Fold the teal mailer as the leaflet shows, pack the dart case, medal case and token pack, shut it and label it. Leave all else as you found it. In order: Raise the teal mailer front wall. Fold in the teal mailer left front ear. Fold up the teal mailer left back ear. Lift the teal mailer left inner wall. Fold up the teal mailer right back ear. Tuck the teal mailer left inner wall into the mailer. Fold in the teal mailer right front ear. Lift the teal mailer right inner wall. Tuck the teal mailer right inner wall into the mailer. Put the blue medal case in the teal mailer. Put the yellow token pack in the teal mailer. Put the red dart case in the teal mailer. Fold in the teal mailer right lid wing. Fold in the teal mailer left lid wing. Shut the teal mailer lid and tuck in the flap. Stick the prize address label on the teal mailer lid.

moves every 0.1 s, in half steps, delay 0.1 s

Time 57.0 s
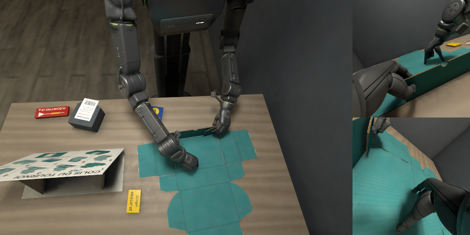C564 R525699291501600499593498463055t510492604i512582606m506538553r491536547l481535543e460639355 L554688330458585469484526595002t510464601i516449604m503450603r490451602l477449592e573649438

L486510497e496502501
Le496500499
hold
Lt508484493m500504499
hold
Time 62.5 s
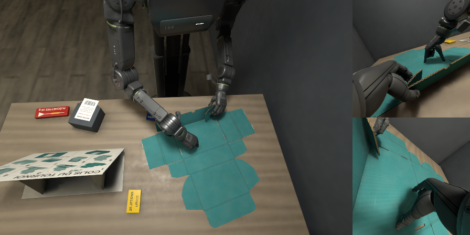C564 R525699314499600499594501465053t513495605i513585605m505536562r491534555l482533550e450646371 L553689355459586469477523595023t512478605i517442605m504443606r490442602l477441592e568640463

Rt500504501 Lt500501500l500499500
R498510502t500503501 L500498502t500503500i500497500m500497500r500497500l500497500
R497522503500500498500 L500496502502500500500t500501500i501499500m500499500r500499500l500499500
R495526503t500503501 L503492503t500505500i501494500m500495500r500495500l500495500
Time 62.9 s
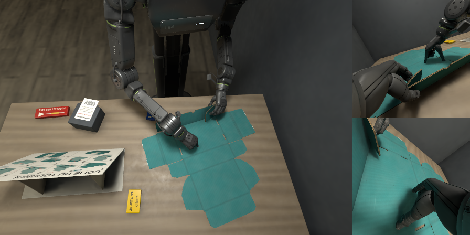C564 R525699314500600499594500465053t513495605i513584605m505536562r491534555l482533550e450646372 L553688355459586469477523595027t512480605i517440605m504441606r490441602l477439592e568639463

Rt500503501 L508490502t500501500i501499500m500499500r500499500l500499500
Ri500502500 L511490498t500506500i500493500m500494500r500494500l500494500
Rt501503501 L513490497t500501500i500499500m500499500r500499500l500499500
Ri501502500 L515484497t501506500i499493499m500494500r500494500l500494500
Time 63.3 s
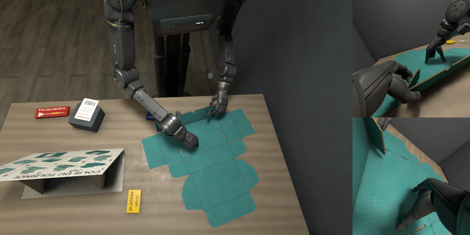C564 R525699315500600499594500465054t512494605i512585605m505536562r491534555l482533550e450646371 L555686355459586470477523595036t512484605i518435605m504437606r490436602l477435592e570639463

L516476500t501501500i500501500m500500499r500499500l500499500
Rt501502500 L520464503t500506500i500497500m500494500r500494500l501495500
Rt501501500 L521452507t500501500i500502501m500499500r500499500l500499500
Ri501501500 L523454497497508497500t500506500i500496500m500494500r500494500l500494500
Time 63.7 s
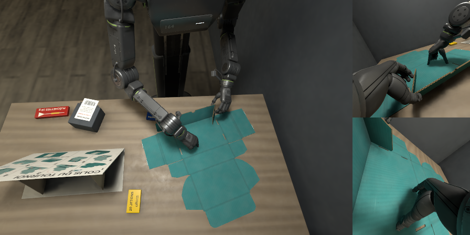C564 R525699314499600499594500465054t512494604i512585605m505536562r491534555l482533550e450646371 L559680357459586470477523595043t512488605i518433606m503433605r489432602l477431592e572638465

Rt502502501 L525466481494520492500t500501500i499500500m500500499r500500499l500498500
Ri502501500 L527484461491532486500t500504500i500496500m500496500r500497500l500497500
Rt502501501 L530498447488538483500t500501500i500499500m500499500r500499500l500501500
L532504440486540480500t500502500i500498500m500498500r500498500l500499500
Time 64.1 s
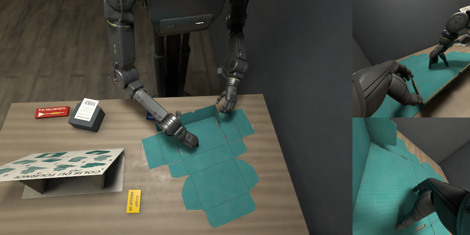C564 R525699314499600499594500465054t512494605i512586605m505536562r491534555l482533550e450646371 L563677352460587471494528596049t512491605i518430606m503430605r489430602l477428592e588636459

Rt502500500 L532506440486542480500
R495524503 L532506440486542480500
L534506440486542480500e614448397
L534506440486542480500e596446395
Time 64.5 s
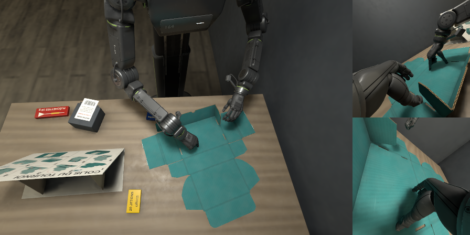C564 R525699314500600499594500465055t512493604i513585605m505536562r491534555l482533550e450646371 L568678342464589473521536591050t512492605i517429605m503429605r489429602l477427592e610630443

L536506441488542479500i500501500m500501500e572456402
Rt502501500 L536508441488542479500e540476415
L534508440486542480500t500499500r500501500
L530508441486542480500t500496500i500501500l500501500
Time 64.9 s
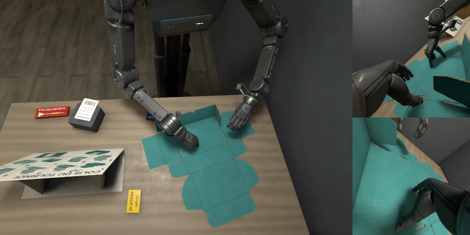C564 R525699314500600499594500465055t512493604i513585605m505536562r491534555l482533550e450646371 L576680331469592475551538577049t512492605i517430605m503430605r489429602l477427592e619625427

L526510442486542480500t500499500
L530522433492534482500
L539538421500522484500
L546556408508510483500
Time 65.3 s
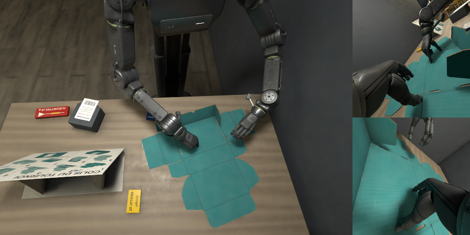C564 R525699314500600499594500465056t512493604i513585605m505536562r491534555l482533550e450646371 L581683321473593476567536565048t512490605i517431605m503430605r489430602l477428592e615629414

L549568402512502482500
L536556422509498486500
L520534455
Rt502502501 L506512483503498495500
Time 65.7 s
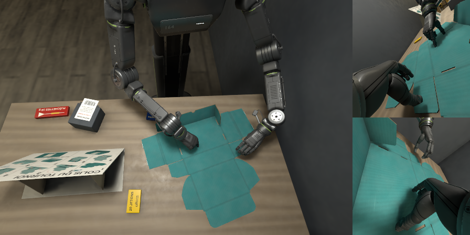C564 R525699314500600499594500465056t513492604i513585605m505536562r491534555l482533550e450646371 L588693307480596482570527566048t512491605i517431605m503430605r489430602l477428592e607631397

hold
Rt502503501
Rt502503500
Lt500502500i500498500m500502500
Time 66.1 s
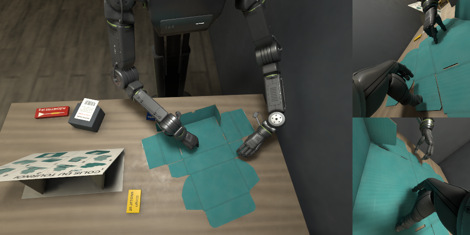C564 R525699314500600499594500465055t513493604i513585605m505536562r491534555l482533550e450646371 L588693307481597482570526566048t512491605i517431605m503430605r489430602l477428592e607631396

Rt502504500 Lt500506501i499492501m500513494r500508499l501503500
Ri501501500 Lt500513500i497487500m501526481r500523488l503519497
Lt500517499i496486499m501529466r502534469l505536483
Lt500514498i496488498m501520465r502528459l505534466
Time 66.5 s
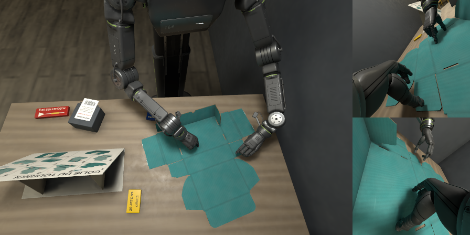C564 R525699314499600499594500465055t513493604i513586605m505536562r491534555l482533550e450646371 L588693307481597482570526567053t512502605i515418606m504456586r490453590l481448588e607631396

Li498493498m500508480r502513469l501520464
L500500500m501502493
Ri500499500 Lm501500496r500501494l501499489
Lt501499500i500501500r500500496
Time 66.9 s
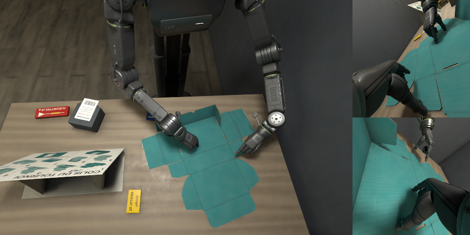C564 R525699314499600499594500465055t513493604i513587605m505536562r491534555l482533550e450646371 L588693307481597482570526567060t512510603i513413605m505463564r492467558l482468552e607631396

L500500498500498500500t501497501i500503501m500500497
L504502499500496500500t500497501i500501500
L506502499t500494502i500502501
Ri500498501 L508500500500496500500t500498501i500499500
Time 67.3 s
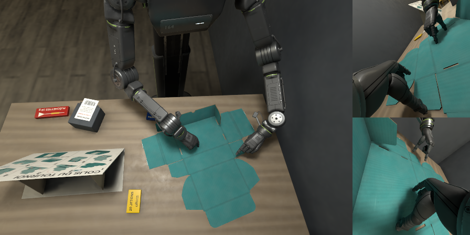C564 R525699314499600499594500465056t513493604i513587604m505536562r491534555l482533550e450646371 L589693307481597482569526568054t513507604i513417606m505464563r492467556l482467551e607631397

L508500500500494500500t500495500i500502499
Ri500497501 L508500500t500491502i500508502m500500499r500500499l500500499
L508500500500494500500t500499500i500501500m500499500r500499500
Ri501497501 L508500500t500498497i500499497m500499500
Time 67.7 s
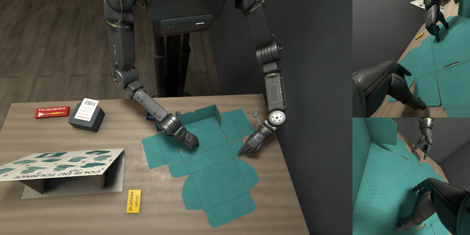C564 R525699314499600499594500465055t513493604i512586605m505536562r491534555l482533550e450646371 L590693307482597481567526570045t513500606i513423607m505463562r492466555l482467550e608631398

L508500500500496500500t500501497i500502491m500500501
L508500500500496500500t500499495i500501494
L506500499500494500500t499497494i499502494
Ri501496501 L506502499500494500500t499495493i499503494r500501500
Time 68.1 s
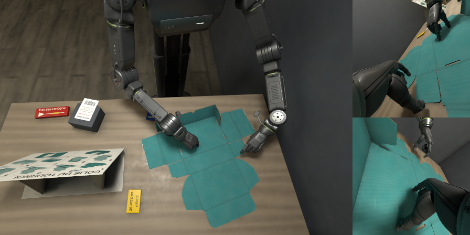C564 R525699314499600499594500465055t513493604i513586605m505536562r491534555l482533550e450646371 L592693308482597481565526571043t513499601i513424600m505463563r492466556l482467550e608631399

L508502500500494500500t500495494i500505494
L508502500t500495493i500504494
L506500499500496500500t500496496i500502498m500500499
Lt500494500i501506500m500500498r500500499
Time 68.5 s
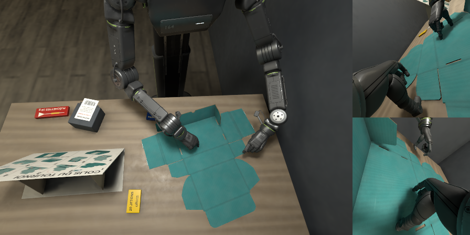C564 R525699314500600499594500465056t513493604i513586604m505536562r491534555l482533550e450646371 L593693308483596480563526573034t513492593i513429593m505463563r492467556l482467550e609631399

Ri501495501 Lt500500499i500501499m500500499r500499500
Lt500498499i500502499
Lt500493497i500505498m500500499r500499498l501499499
Lt500501498i500498499m500500501r500501500l501500501
Ri501494502 Lt500502499i500498499r500501501
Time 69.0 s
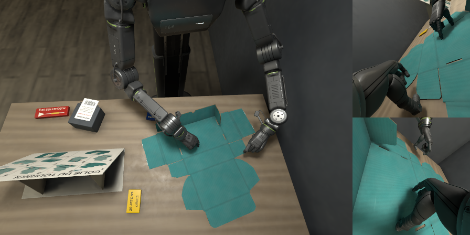C564 R525699314500600499594500465056t513493604i513587604m505536562r491534555l482533550e450646371 L594693308483596480562526574026t513487592i513434592m505463561r492466554l482467549e609631400

Rt503504500i501492502 Ll500500501
Ri501490502 L498500502
Ri501489502 Li500499500
Rt504505501i501488503
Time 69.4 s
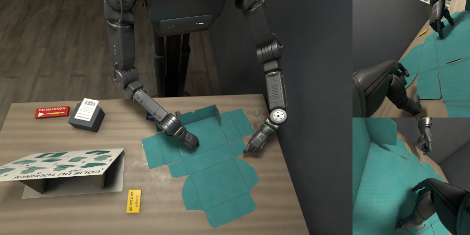C564 R525699314500600499594500465056t513492603i513586604m505536562r491534555l482533550e450646371 L593693308483596480562526574031t513491591i513431591m505463563r492467556l482467550e609631400

Rt503504501i501486503
Ri501486503
Rt503505501
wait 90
Ri500487503
hold
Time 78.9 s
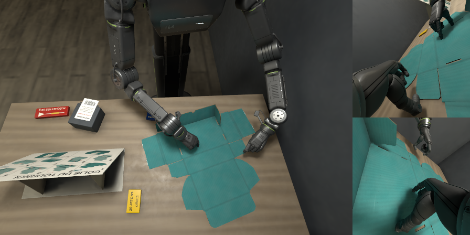C564 R525699314500600499594499465056t513492603i513585605m505536562r491534555l482533550e450646371 L593693308483596480562526574031t513491591i513430591m505463563r492467556l482467550e609631400

Ri500487502
L498506500
Ri501488502 L500524500
Ri501488502 L500542500
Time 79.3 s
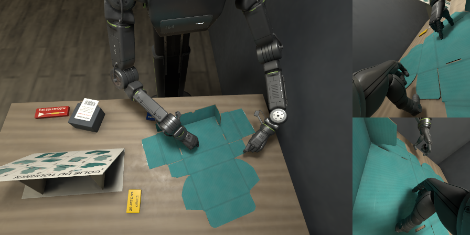C564 R526699314500600499594499466056t513492603i512584605m505536562r491534555l482533550e450646371 L593693308483596480562526574031t513491591i513430591m505463563r492467556l482467550e608631400

L500544500
Ri501487502 L500536500
L498520500
L497508497500500498500
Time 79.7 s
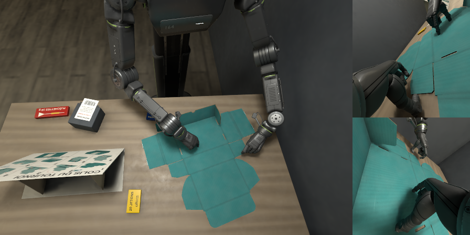C564 R526699314501600499594499466056t513492603i512584605m505536562r491534555l482533550e450646371 L594700308483596480562527574031t513491591i513430591m505463563r492467556l482467550e605633397

L491504496
L483504494
L477502493
Ri502487503 L477502493
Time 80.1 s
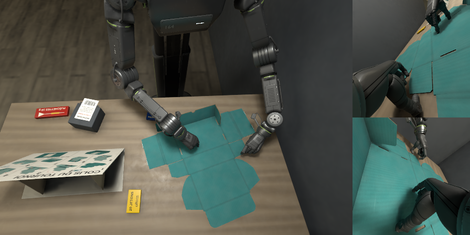C564 R526699314500600499594499466056t513492603i512584605m505536562r491534555l482533550e450646371 L592700308484597480562526574032t512491591i513430591m505463563r492467556l482467550e604633397

hold
Lt503499500
hold
Ri502488502 L489502495t504497499
L489500495t505497499
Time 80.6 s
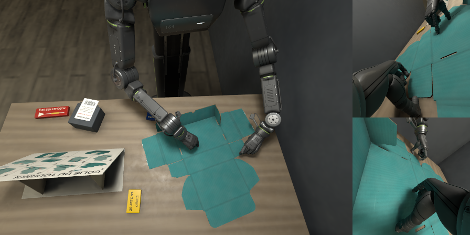C564 R526699314500600499594499465056t512491603i512584605m505536562r491534555l482533550e450646371 L592700307484597480563525574034t510493591i513430591m505463563r492467556l482467550e604633397

L487496495497500503500t505496499
L487494495t506496499
L487492495497500505500
Rt503506501i503488502 L488490497497500505500t507496498
L488490497495498505500t507495498
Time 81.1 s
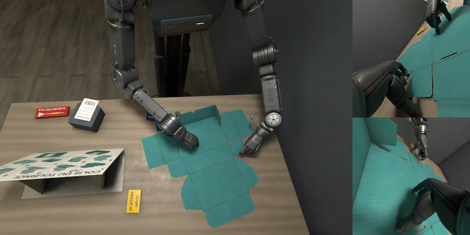C564 R525699314501600499594499465056t513491603i512583605m505536562r491534555l482533550e450646372 L591699307482596479563527573033t510492592i513430591m505463563r492467556l482467550e604633397

Ri503489502 L488488497495498505500e506500510
L488486497494498507500
L486482497492500508500t508496497
L484478496490500510500
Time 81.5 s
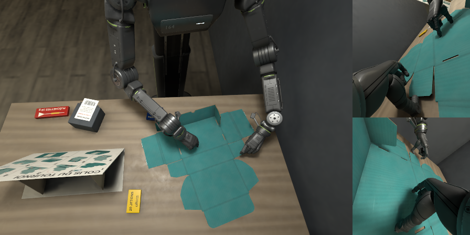C564 R525699314501600498594498465056t513491603i512582605m505536562r491534555l482533550e450646372 L591697307480595476562531572032t511491591i513430591m505463563r492467556l482467550e605633399

L482472496487500511500
L478470497484498515500t508497498
Rt503506501i504489502 L472464496481498518500t508498498
L467462492479500520500
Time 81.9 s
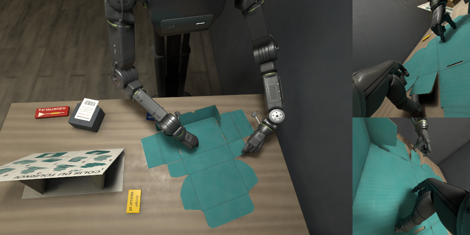C564 R525699314501600498594498465056t513491603i512582606m505536562r491534555l482533550e450646372 L590690307473590467559543569029t512488590i513430591m505463563r492467556l482467550e606634402

L459462491476500523500t508500498
L451464489474500523500
L446472486479498520500t507504499
L440480482487498513500t506506500
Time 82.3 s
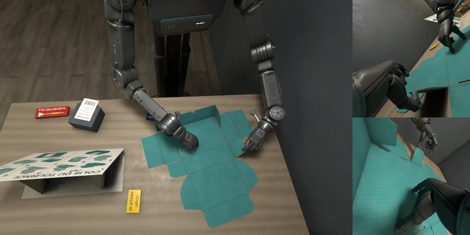C564 R525699314501600498594498465056t514491603i513583606m505536562r491534555l482533550e450646372 L585683305463582457554557562025t515485589i513430591m505463563r492467556l482467550e602637405

L437496477495500505500t505508500
L440506476t504509501
L462506479500500500500t503508500
Ri503489502 Lt499505499
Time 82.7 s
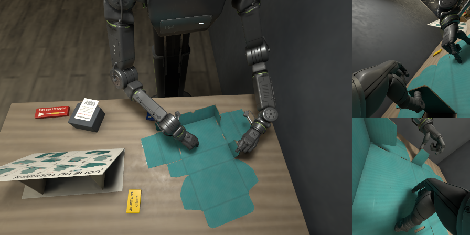C564 R525699314501600499594498465056t514491603i513583606m505536562r491534555l482533550e450646372 L575682301461580454552560560032t519491591i513430591m505463563r492467556l482467550e598639403

Lt497503499
L498500500t496501498
Lt496500498
hold
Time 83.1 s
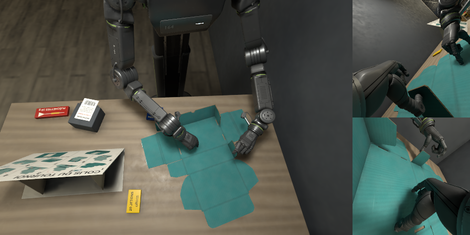C564 R525699314501600499594498465056t514491603i513583606m505536562r491534555l482533550e450646372 L574682301461580454552560561035t516494591i513430591m505463563r492467556l482467550e598639403

L493502496502500498500t498500498
L474510488505504495500t498500498
L455520481510506492500t498499498e495492468
L442530476513508489500
